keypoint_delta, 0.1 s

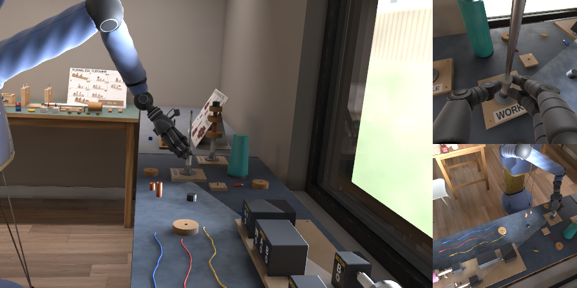R -86 428 1703, 70 70 -16, -22 0 -98, 12, tips 0 -17 174, 15 20 179, -15 16 177. Base. Camera 529, 2 22 97, 100 -7 0

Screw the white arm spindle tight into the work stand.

R502500499502500504498500492t500497500i500503499m500505500 B500500500
